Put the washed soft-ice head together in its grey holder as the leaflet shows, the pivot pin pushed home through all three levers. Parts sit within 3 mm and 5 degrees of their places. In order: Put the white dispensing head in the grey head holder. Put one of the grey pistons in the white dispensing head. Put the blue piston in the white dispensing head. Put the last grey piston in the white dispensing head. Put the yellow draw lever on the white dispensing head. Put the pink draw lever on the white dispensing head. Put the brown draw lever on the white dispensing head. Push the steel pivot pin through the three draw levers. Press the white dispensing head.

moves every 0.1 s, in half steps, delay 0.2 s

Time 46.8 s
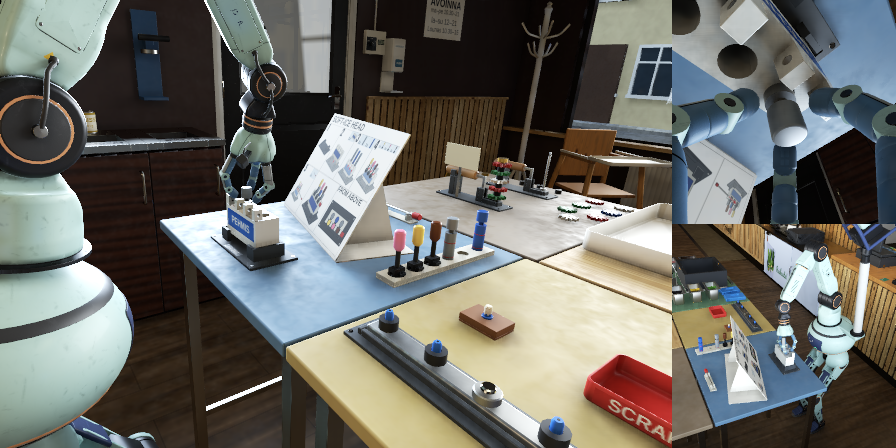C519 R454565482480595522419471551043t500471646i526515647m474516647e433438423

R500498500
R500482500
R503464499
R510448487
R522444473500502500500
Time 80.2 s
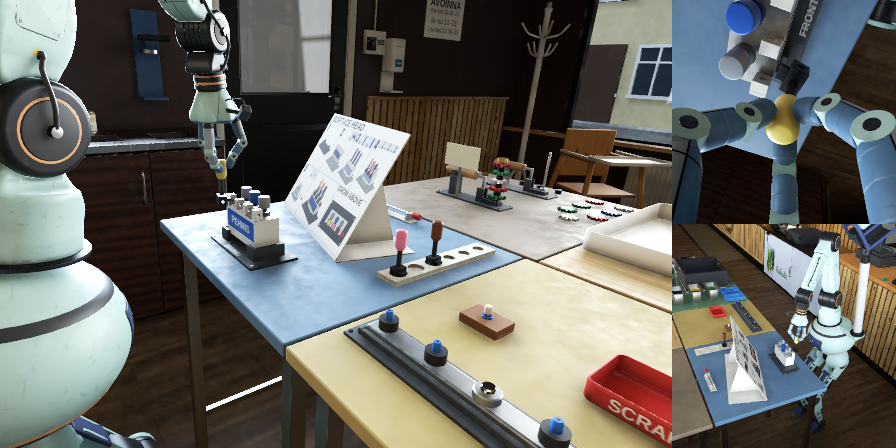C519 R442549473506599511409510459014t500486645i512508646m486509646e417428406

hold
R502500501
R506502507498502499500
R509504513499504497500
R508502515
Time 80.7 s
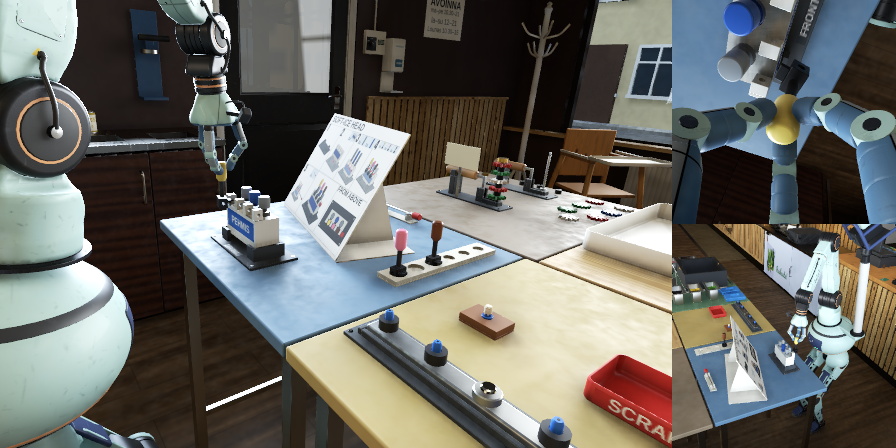C519 R443549474506599511409510459014t500486645i512508646m486509646e418429406

R506500510i461481463m538477463
R504500506
R505500504500498500500
R505500504500496500500
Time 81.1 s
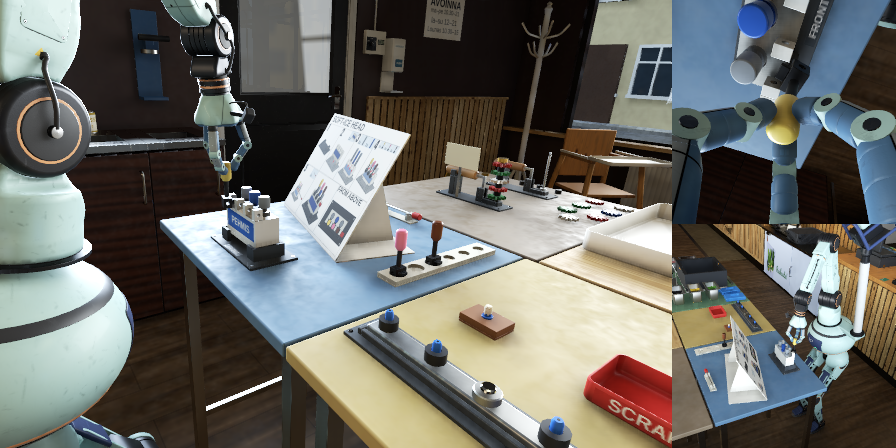C519 R444550476507599511409511461014t500486645i512508646m486509646e418429408

R503502504500496500500
R504502502500494500500
R504502502501490498500
R504502502501490498500
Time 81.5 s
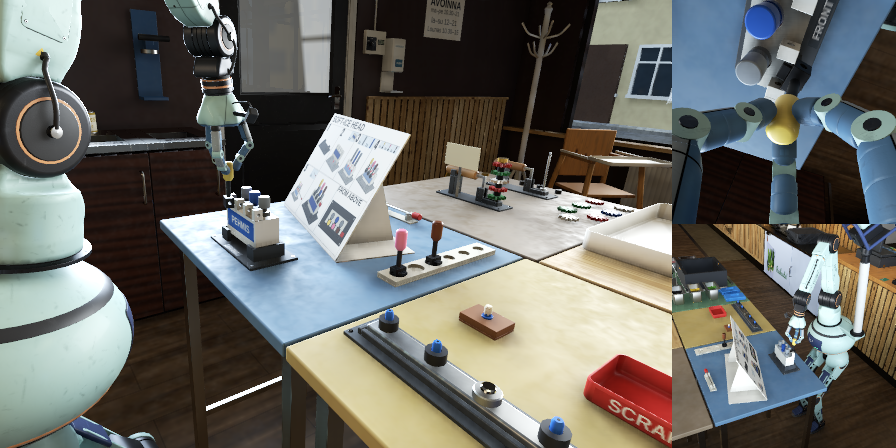C519 R445550477507599511410510458014t500486645i512508646m486509646e419429409

R502502501500490500500
R504502502502490501500
R504502502502490501500
R505504503500490500500
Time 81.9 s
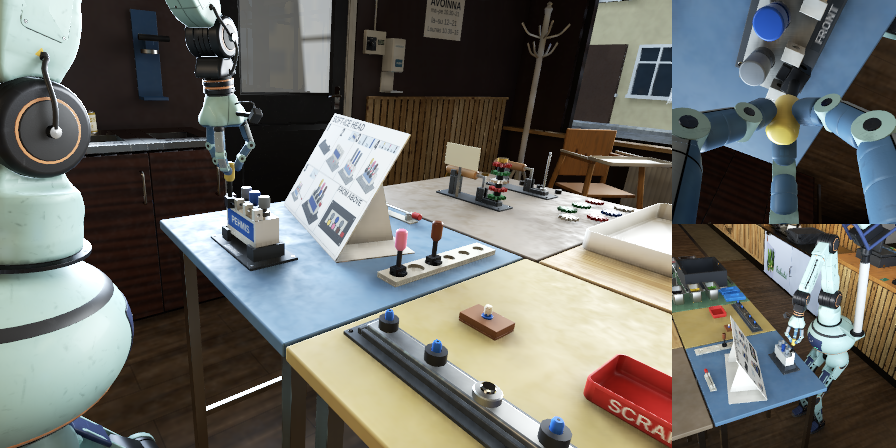C519 R446550477506599511413511451014t500486645i512508646m485509646e419429409

R508504506500492500500
R510504507500494500500
R510504507500496500500
R506504505
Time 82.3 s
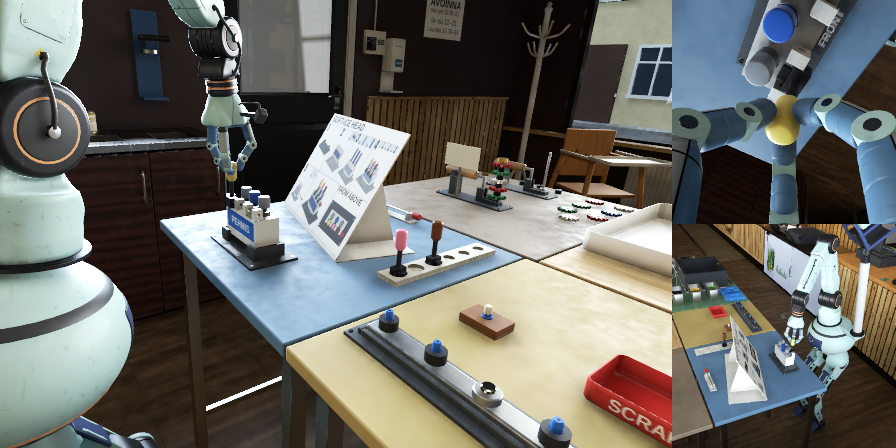C519 R447550478505599512417511445014t500486645i512508645m485509646e420430410

hold
hold
R496502498500500500500
R495500497
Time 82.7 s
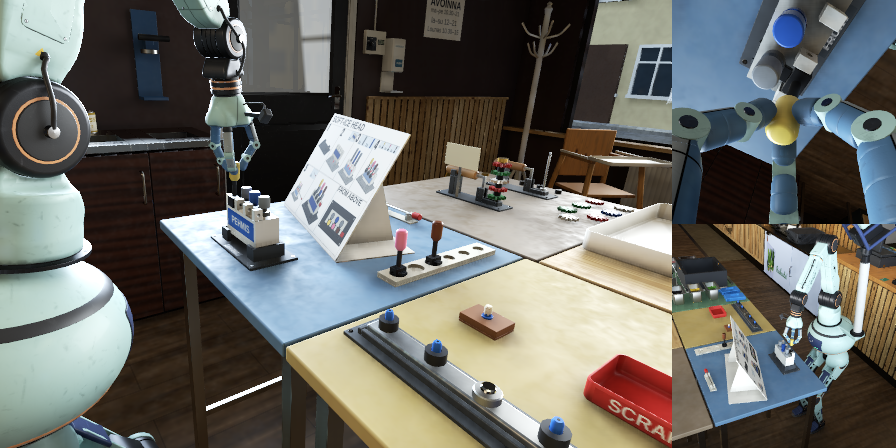C519 R448550478505599512418511444014t500486645i512508645m485508646e420430411

hold
R502502501
R505502503
R506502505
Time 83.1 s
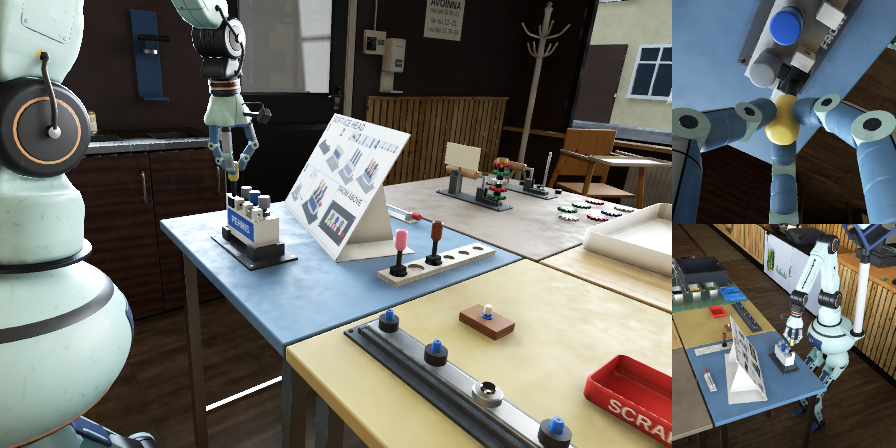C519 R448550478505599512418511444014t500486645i512508646m485508646e420430410

hold
hold
Rt500527482i461481464m539478463
hold
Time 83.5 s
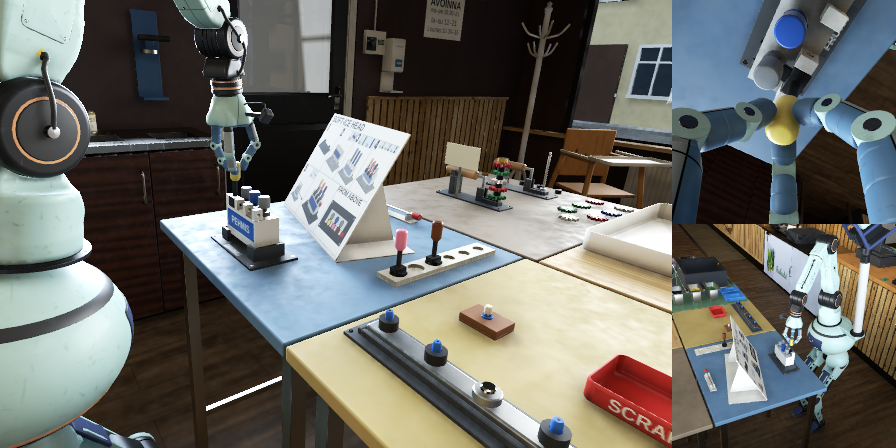C519 R449550478504599512418510444014t500486645i512508645m485508646e420430411

Rt500521487i468484475m532482474
Rt500508497i488494494m513493494
Rt500499500i501500500m499500500
Rt500497500i502502500m498501500
Rt500496500i503502500m496502500
Rt500489500i510506500m492505500
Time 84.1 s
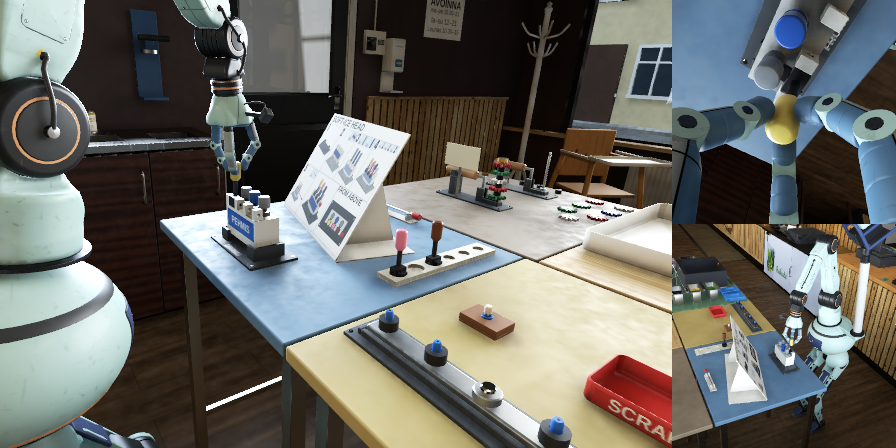C519 R449550479504599512418511444018t500484646i514509646m484509646e420430411

R500502500t500490501i511506500m492505500
Rt500494501i507504500m495503500
R500496500i503501501
R500480500
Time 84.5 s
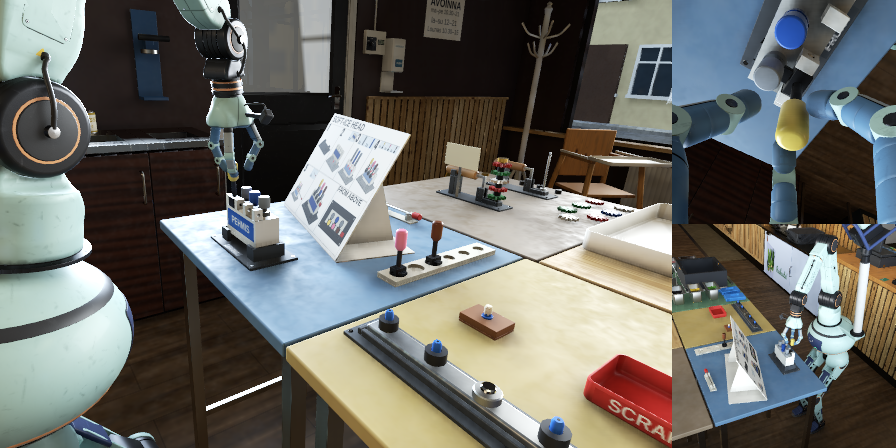C519 R449551479505599512418511444038t500473646i523514646m476514646e420430411

R504464497500502500500i500499500
R526468488498512499500
R552478478499524497500
R576496470499534497500
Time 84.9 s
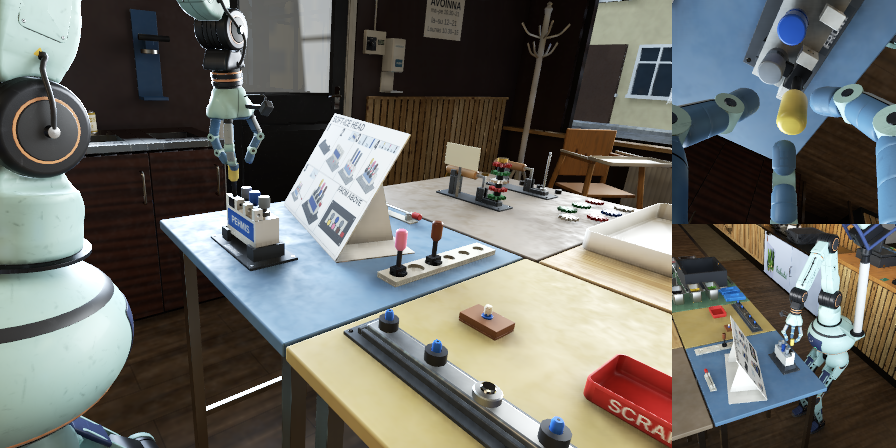C519 R450545478505599512417511446040t500473646i524514647m476514646e419429409

R590508463497542496500
R598514460496546494500
R600514461497546492500
R598514460498544495500
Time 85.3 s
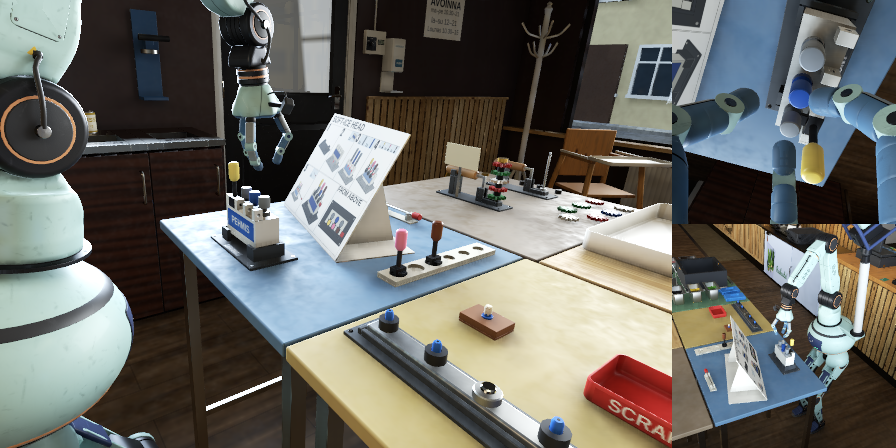C519 R470545470511599508404512475039t500473646i524514646m476514646e423430409

R598514460498546495500
R600512461497546492500
R600514461497546492500
R598514460496546494500
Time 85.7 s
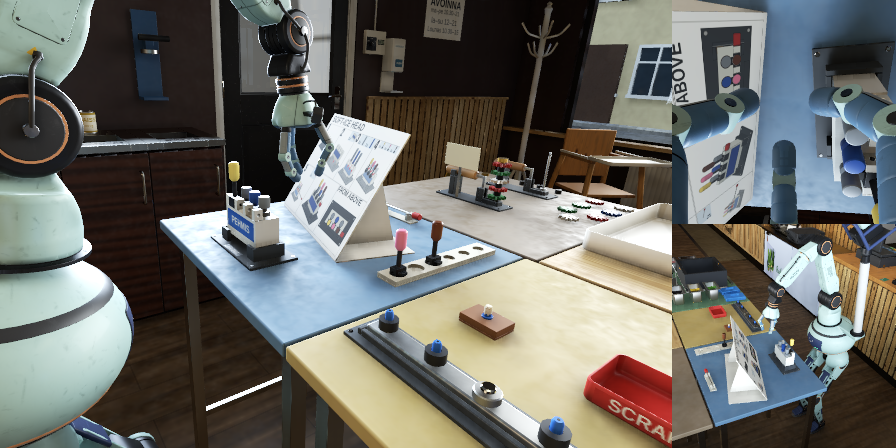C519 R489548462515599503401515504039t500473646i524514646m476514646e428432412

R598514460496546494500
R601514459497546492500
R598514460499544493500
R597516464498544495500
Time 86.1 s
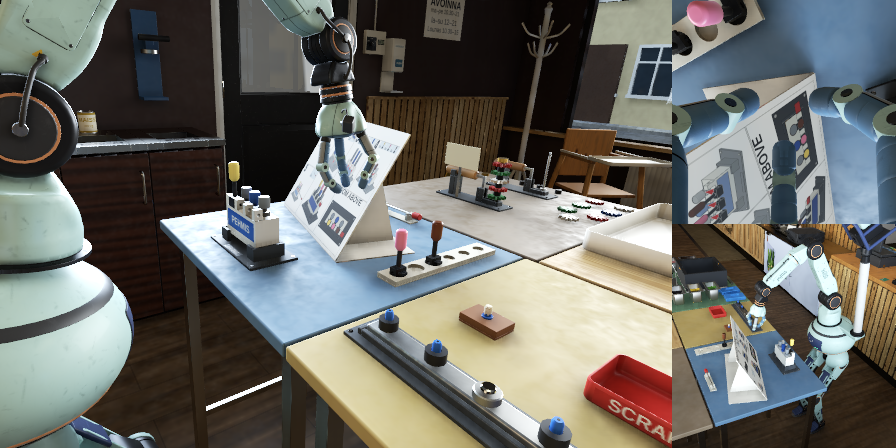C519 R514551452519598494411520541039t500473646i524514646m476514646e442439416

R589520467496540494500
R565532475498530495500
R538544485500518496500
R517542492499508497500
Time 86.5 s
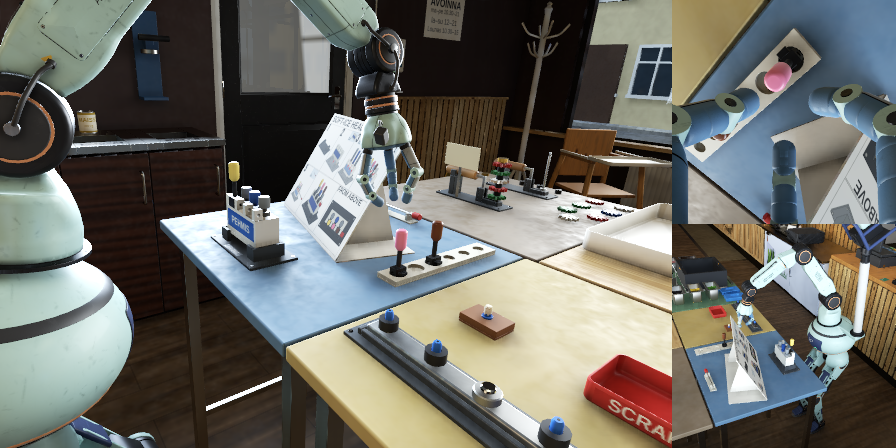C519 R532556444519597487427523564039t500473646i524514646m476514646e455447419

R505530498
R499516502
hold
hold
